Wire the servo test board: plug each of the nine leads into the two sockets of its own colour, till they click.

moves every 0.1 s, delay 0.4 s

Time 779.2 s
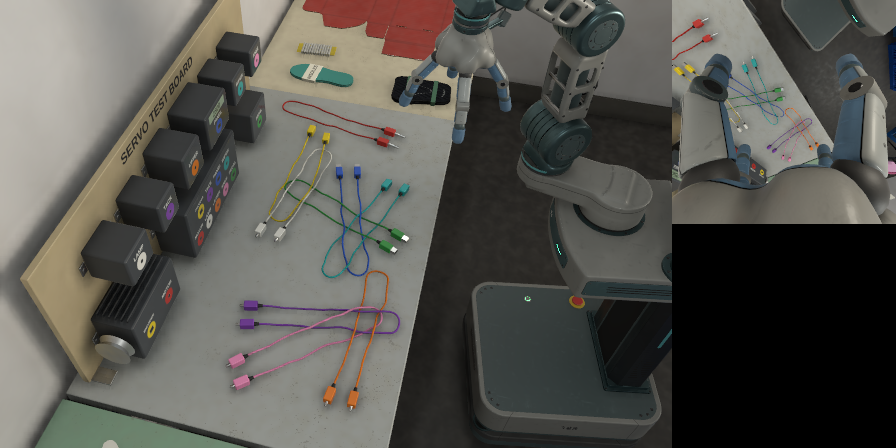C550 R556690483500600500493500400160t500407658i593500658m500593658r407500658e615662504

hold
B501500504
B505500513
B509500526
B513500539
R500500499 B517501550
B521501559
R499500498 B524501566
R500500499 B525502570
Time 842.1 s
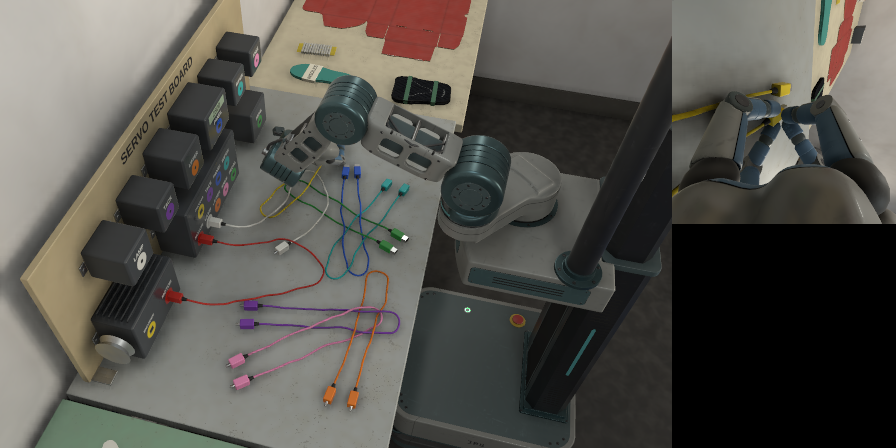C550 R502772549539553576580440501011t500480655i509500651m500510651r479500656e505687473

Rt500489502i515500505m500514505r490500501
Rt500490502m500510504r490500502
Rt500490502i506500502r491500502
Rr491500502
R500502501t500491502
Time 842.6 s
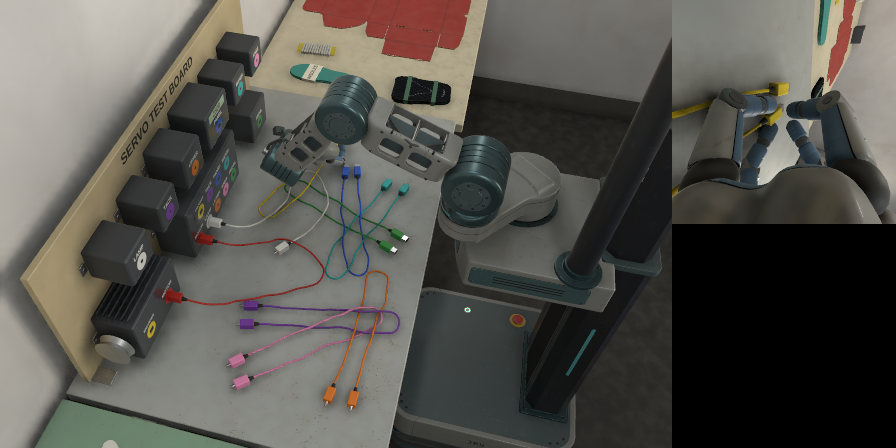C550 R502772549539553576580440501029t500473656i520500654m500521653r473500656e505687473

R500500501t500497501i498500499m500498499r498500500
R499501499t500504499i491500497m500491497r507500498
R498502497t500512496i480500492m500480492r519500493
R498502496t500523489i466500481m500465480r535500481
R498502497t500532481i457500466m500456465r545500466
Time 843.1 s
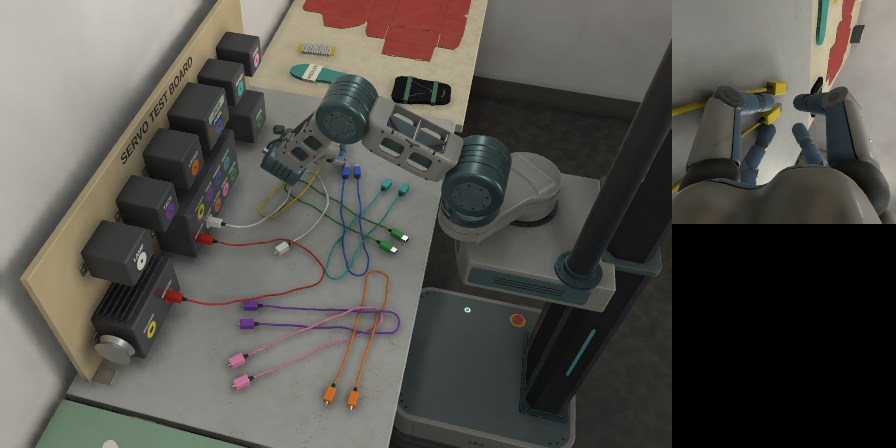C550 R502771549539553576580440501043t500468656i530500657m500530657r469500656e506687473

R499502499t500526484i470500475m500470475r535500473
Rt500522489i478500485m500478485r529500481
Rt500517492i485500491m500485491r522500487
Rt500512495i492500496m500491496r515500492
Rt500512495i493500496m500493496r514500493
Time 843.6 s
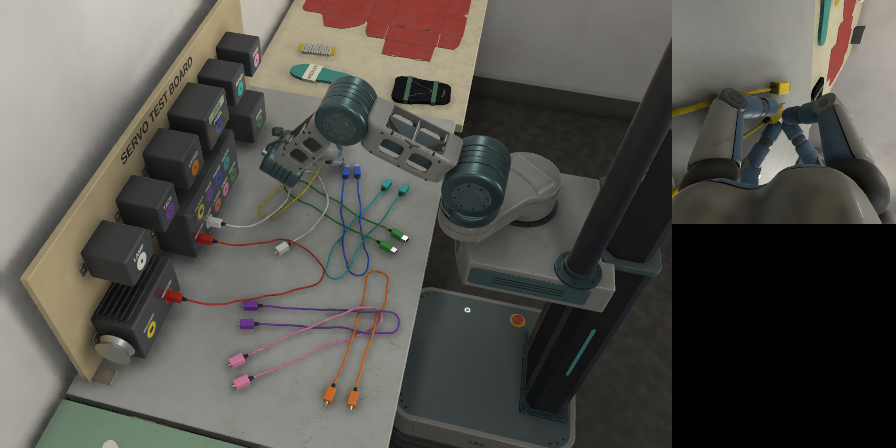C550 R501772548538553576580440501012t500477653i509500648m500508648r484500651e505687472

Ri492500496m500492496
Rt500513495i491500495m500491495
Rr515500492
hold
hold
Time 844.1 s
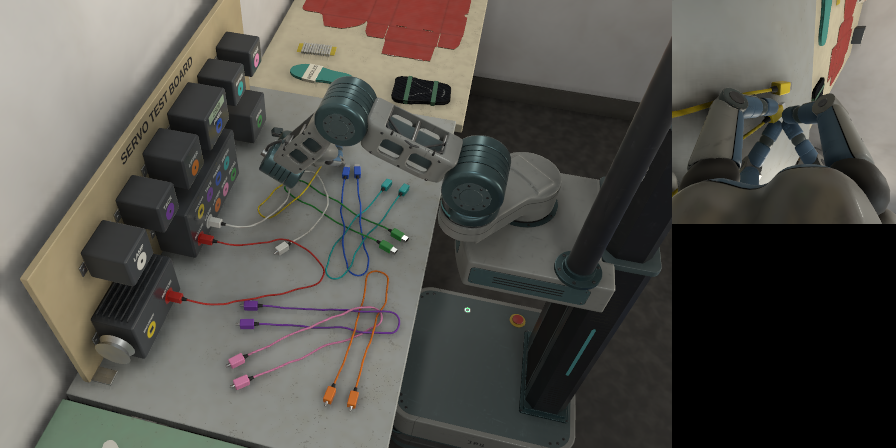C550 R501772548538553576580440501014t500476654i510500650m500509650r484500652e505687472

R501495500
R500488499
R499480497
R498476495
R497476494
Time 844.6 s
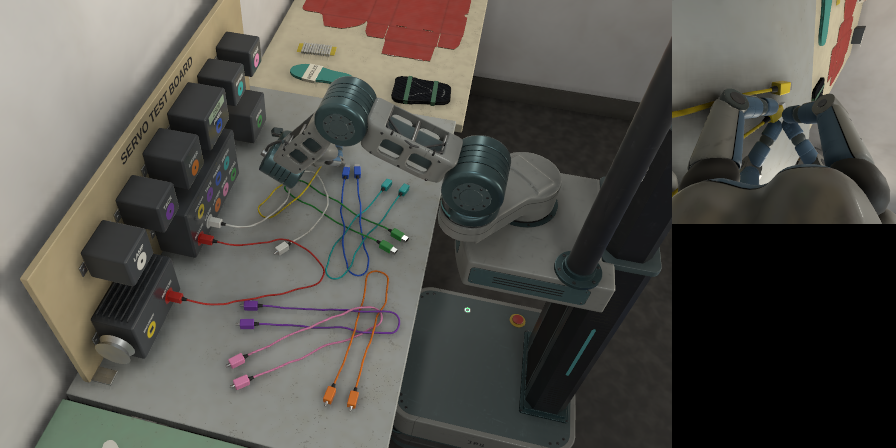C550 R501772548538553576580440501014t500477655i510500650m500509650r483500652e505687472

R497480494
R498488496
hold
hold
hold
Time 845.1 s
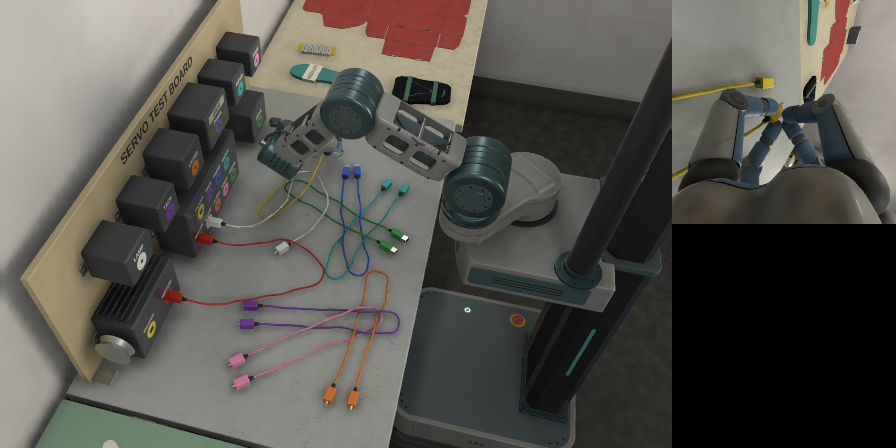C550 R500761546538553576580440501014t500477655i510500650m500509650r483500652e508679469

hold
hold
R500500501
hold
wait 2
R499490497498498501500
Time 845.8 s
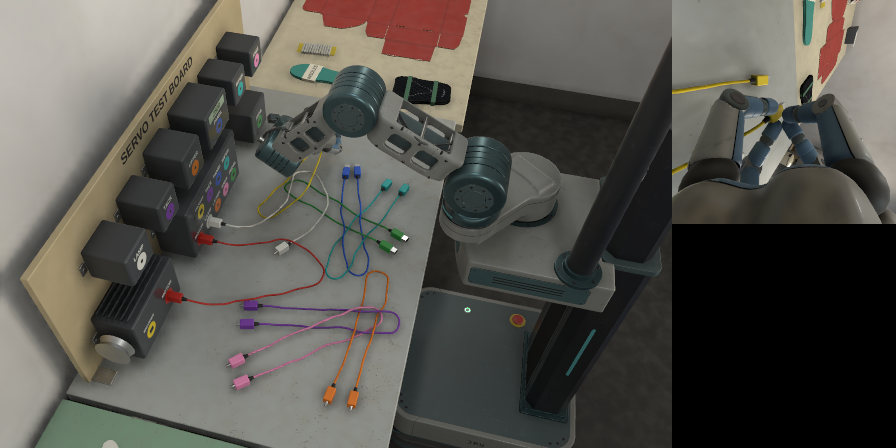C550 R500759545539553576580440501014t500477655i510500650m500509650r483500652e509679468

R497478492496495502500
R494467485494491504500t500516493i487500493m500487493r519500490
R490461479493487504500t500514494i490500494m500490494r516500491
R486460470492481504500t500518491i485500490m500485490r521500487
R483462462492476504500t500521489i480500486m500480486r526500483
R480469455493473504500t500525486i476500482m500476481r530500478
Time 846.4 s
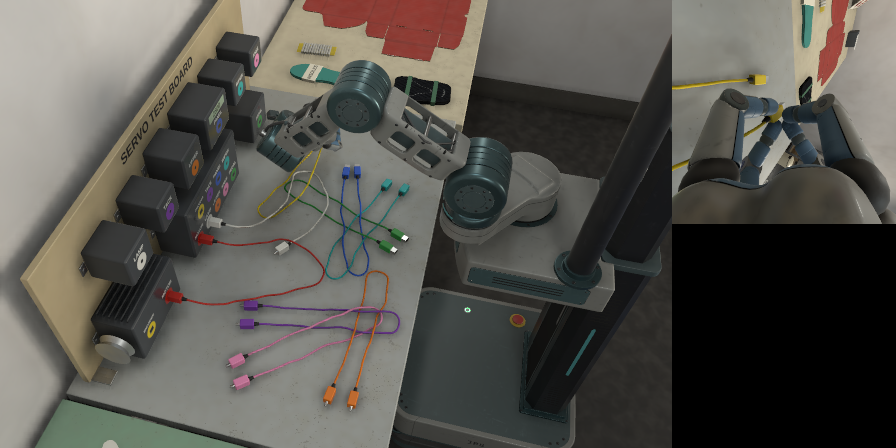C550 R499755544535555575581441505014t500477655i510500650m500509650r483500652e512674467

R477478452494471503500t500528483i472500477m500472477r534500474
R475486452495470502500t500531480i469500473m500469472r537500469
R475490451496469502500t500532478i468500470m500468469r539500466
R475494450497469502500t500532479m500468470
R475497449498469503500
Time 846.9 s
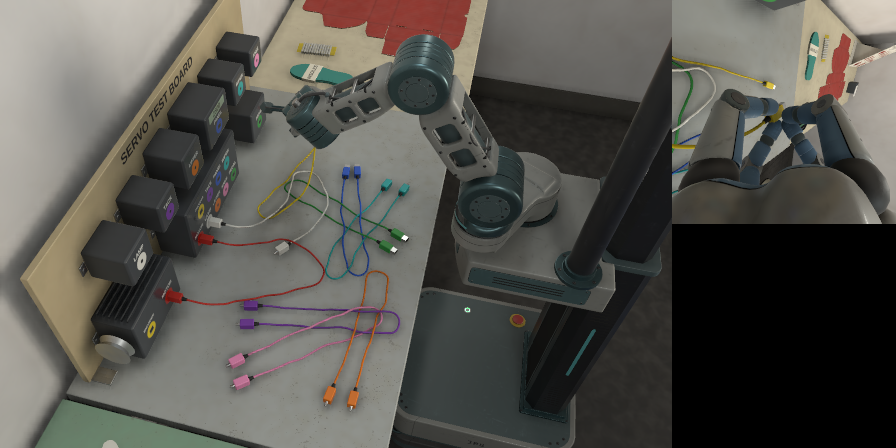C550 R490736527502567574576450543013t500477655i509500650m500508650r484500653e536653453

R475501449499469504500
R476503449501469506500
R477505450503470508500
R477507452504471510500e505501497
R477510457503473511500e495503501
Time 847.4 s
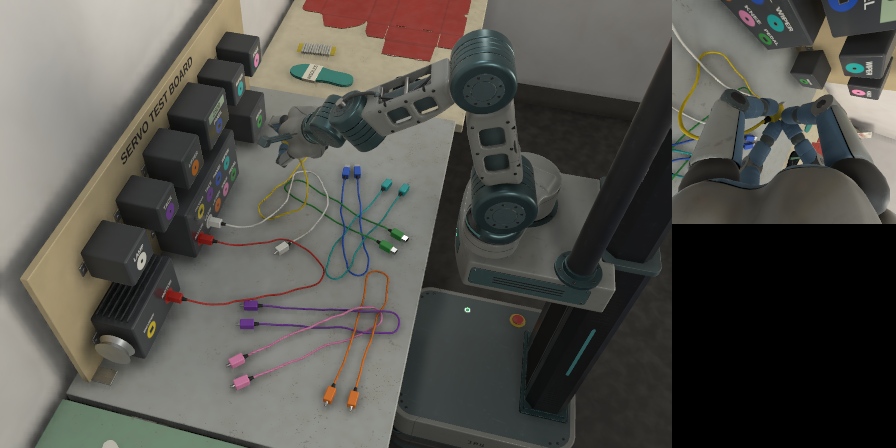C550 R475731500460570559541456580011t500477655i508500650m500508650r485500652e556646444

R477513464502476511500e483504507
R476517477501482508500e471507511
R474522490501489505500
R473525501500494503500
R474526506
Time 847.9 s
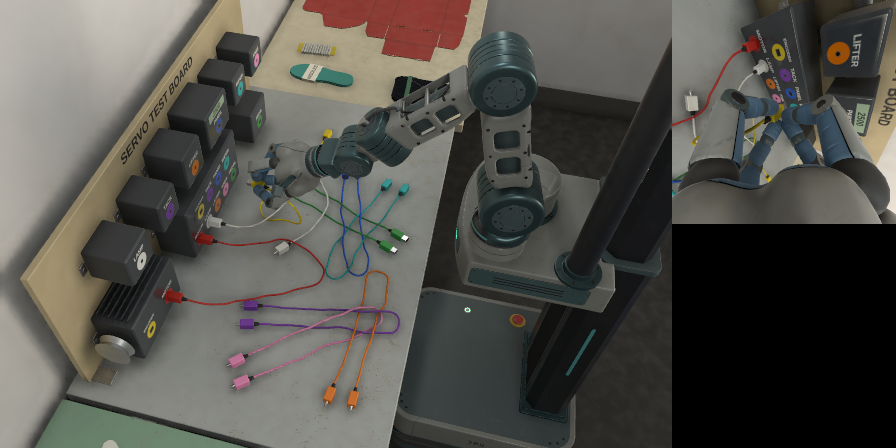C550 R460734471423557528498454589011t500477655i508500650m500508650r485500652e558646443

R476523509
R480518507
R484511506
R487505505t500530481i470500473m500470473r536500469
R492502503t500527484i474500478m500474478r533500474
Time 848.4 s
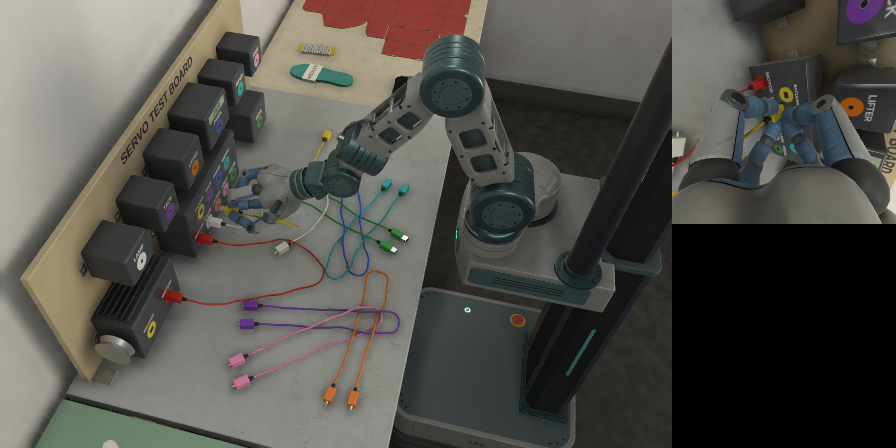C550 R447746467416552517488452587011t500477655i508500650m500508650r485500652e539653449

Rt500522488i480500485m500480485r527500481
Rt500517492i486500491m500486491r520500488
Rt500513495i491500495m500491495r515499492
Rt500514494m500491494
hold
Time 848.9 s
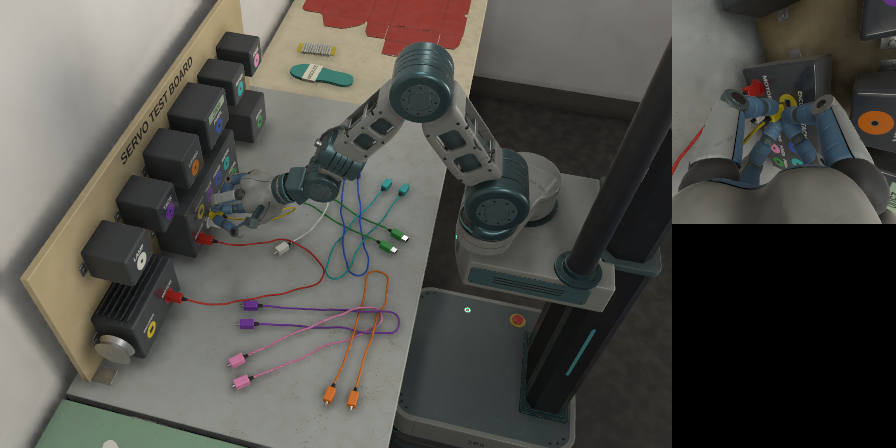C550 R440750469416552517488452587012t500477655i509500650m500508650r485500652e533656451

R499500502499500501500
R497500503497500502500
R496500503496500502500
R496500501
R497500500
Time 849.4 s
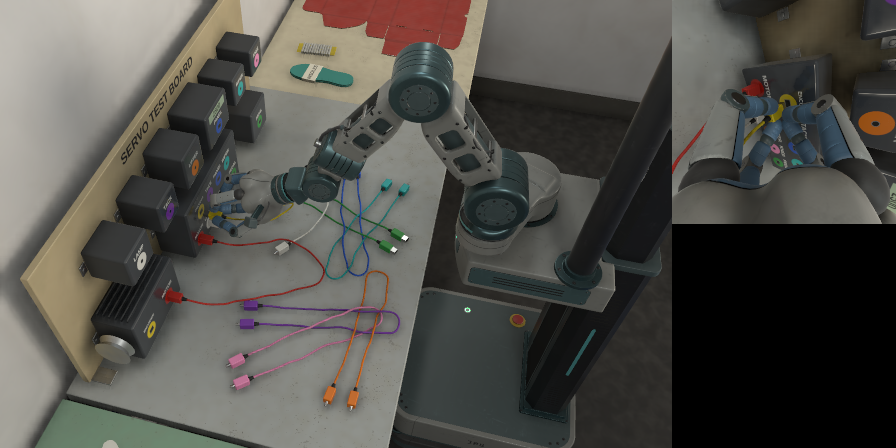C550 R440750470416552517488452587014t500476656i510500651m500509651r484500653e533656451

R496500501t500516492i487500492m500487492r518499489
R495500502t500520489i482500487m500482487r523499484
R493499503t500524487i478500483m500478483r528499481
R493499503t500527484i474500478m500474478r532499476
Rt500529481i471500474m500471474r535499471
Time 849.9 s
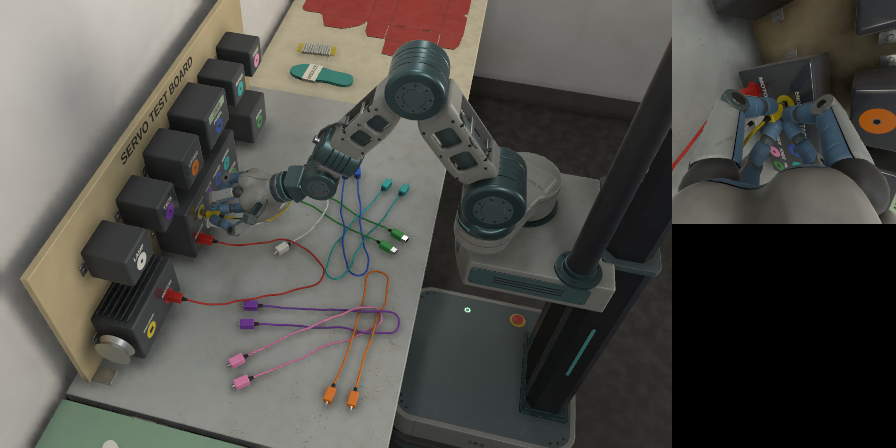C550 R438750470415551515489456589014t500476656i510500651m500509651r484500653e532656453

R493499502t500532478i467500470m500468470r539499467
Rt500532479r538499467
Rr538499467
R496500502
R500500501499501501500
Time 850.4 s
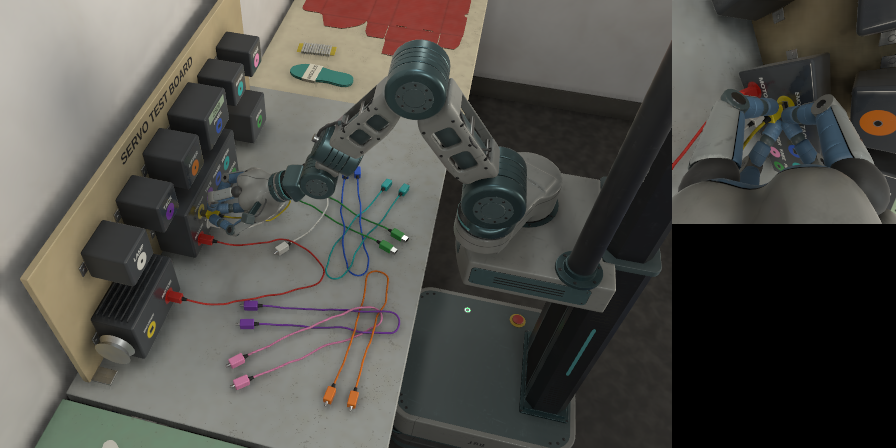C550 R438750470415551514489456589012t500477655i509500650m500508650r485500652e532656453

R503500500499501502500
R503500500500501504500
R502500499t500529481i471500474m500471474r536499471
R500500499t500525486i476500481m500476481r530499478
R499500500t500520490i482500488m500482488r523499485
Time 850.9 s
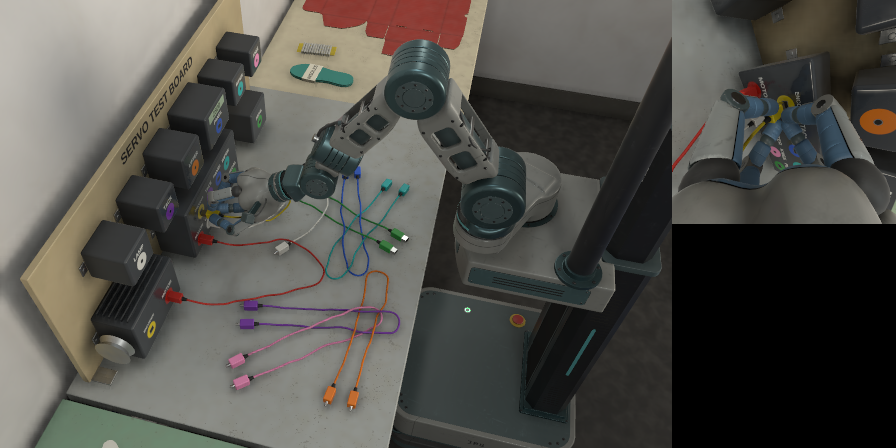C550 R439750471415551515490457590012t500477655i508500650m500508650r485500652e532656453

R497500501t500515493i489500493m500489493r516499490
R497500501t500514494i491500494m500491494r514499492
R496499501r515499492
R495499502t500518491i485500490m500485490r520499488
R493499502500500501500t500522488i480500485m500480485r525499483
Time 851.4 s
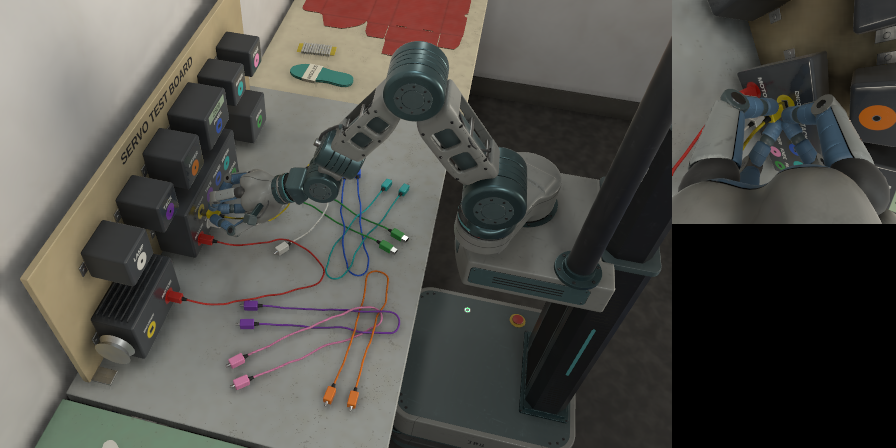C550 R439750470414548515492456590013t500477655i509500650m500509650r485500652e532657453

R492499503t500525485i476500481m500476481r529499479
Rt500528483i472500477m500472477r533499475
Rt500531480i469500472m500469472r537499470
Rt500532479i467500470m500468470r538499467
Rr538499467
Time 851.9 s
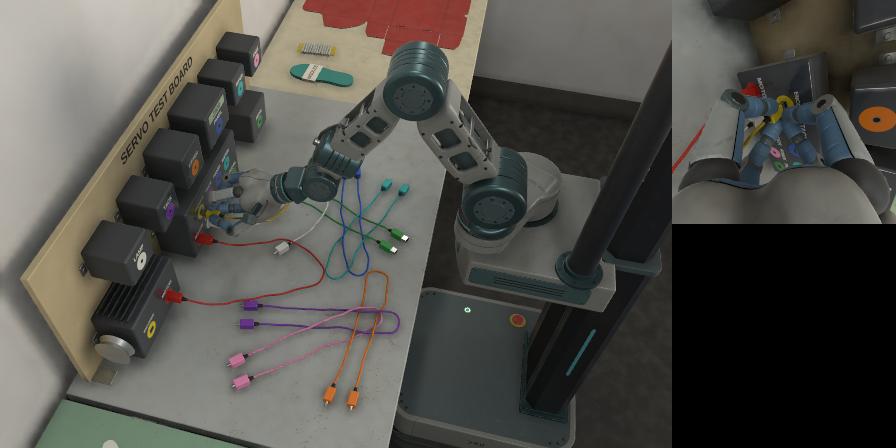C550 R438750470414549515491456590013t500477655i509500650m500508650r485500652e531657453

R496500502r538499467
R501500500
R502501500500500499500r538499467
R502501500499499495500r538499468
R501500500499499495500t500527483i473500477m500473477r532499475
R499500499499499498500t500523487i479500484m500479484r526498482
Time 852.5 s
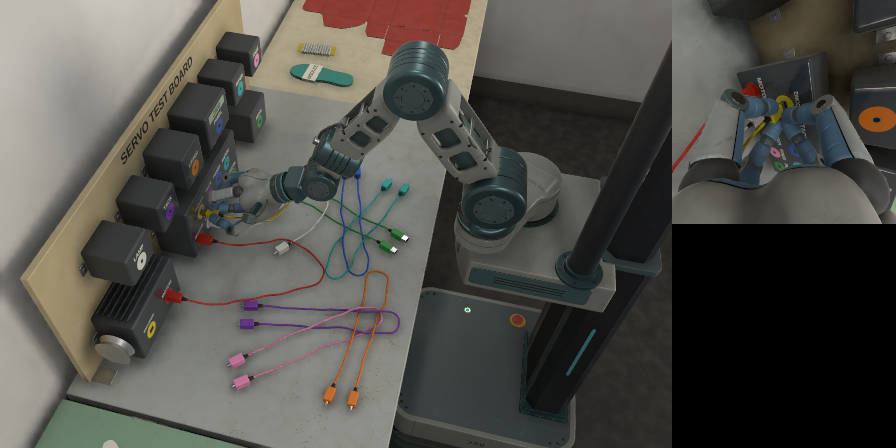C550 R438750470414549515491457590012t500477655i508500650m500508650r485500652e532657454

R498500499t500518491i486500490m500486490r519498488
R498500501t500514494i491500495m500491495r514498493
R497500502m500491494r514498492
R497500501i490500494r514498492
R495499502t500517492i487500492m500487492r517498490
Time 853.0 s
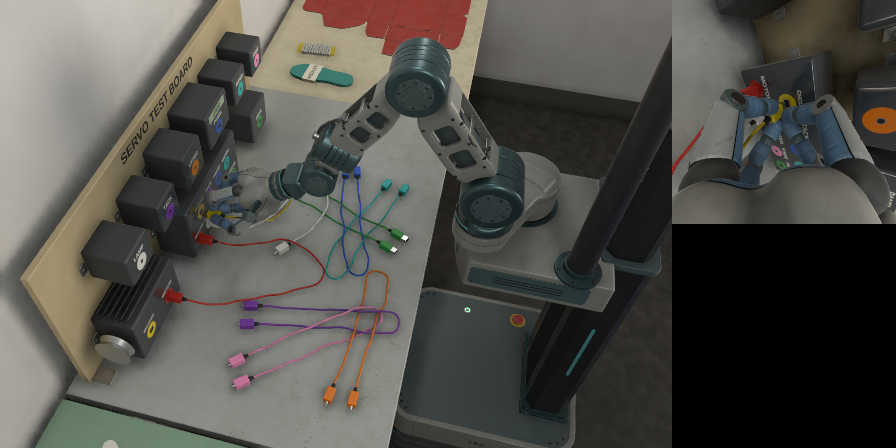C550 R439750470416553513488458590012t500477655i509500650m500508650r485500652e532656454

R493499502500500500500t500520489i482500487m500483487r522498486
R493499503t500524487i478500483m500478483r527498482
Rt500527484i474500479m500474479r531498477
Rt500530481i470500475m500471475r535498473
R493500503t500533478i467500470m500468470r538498468
